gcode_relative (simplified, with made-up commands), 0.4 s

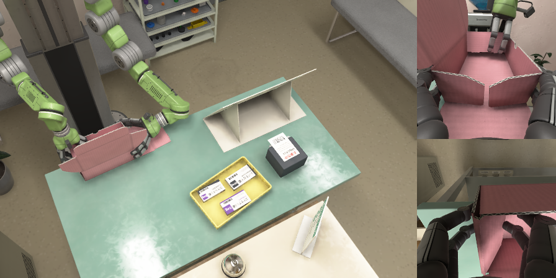R 428 -100 883, 18 5 -98, -4 100 4, 43, tips 19 -19 145, 18 40 146, -18 35 146, -18 -19 146. L 452 101 896, 3 -98 -21, -100 -3 0, 126, tips 19 80 142, 18 -80 141, -18 -80 141, -18 81 141. Base. Camera 1343 -23 2266, -46 26 -85, 46 89 3

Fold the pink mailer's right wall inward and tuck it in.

T1 G91 G1 X0.2 Y-0.1 Z-6.4 A0.0 B0.0 C0.0 S26.4
